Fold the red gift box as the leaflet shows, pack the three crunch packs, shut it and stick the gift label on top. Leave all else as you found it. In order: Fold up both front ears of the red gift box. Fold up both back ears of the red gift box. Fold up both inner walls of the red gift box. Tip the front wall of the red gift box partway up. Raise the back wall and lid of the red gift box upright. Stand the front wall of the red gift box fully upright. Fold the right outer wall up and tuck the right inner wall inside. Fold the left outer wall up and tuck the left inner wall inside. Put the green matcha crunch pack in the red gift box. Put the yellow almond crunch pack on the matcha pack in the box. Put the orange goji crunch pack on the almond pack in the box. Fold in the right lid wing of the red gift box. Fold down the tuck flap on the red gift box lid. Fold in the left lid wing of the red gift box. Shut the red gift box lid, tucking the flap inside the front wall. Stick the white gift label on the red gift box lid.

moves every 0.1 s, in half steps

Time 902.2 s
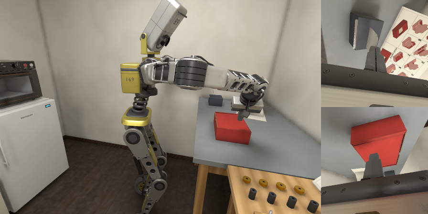C519 R593573423514585551404500527000e520515366 L609561592557581485578441480000e506517615

hold
hold
hold
L500500500
L499500476
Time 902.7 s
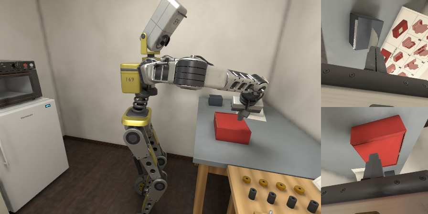C519 R593573423514585551404500527000e520515366 L609561592557581485578441481000e507517615

L498500432502500501500
L497498398501500503500
L495498390501500503500
L495500390501500503500e546474480
L495500390e552470474
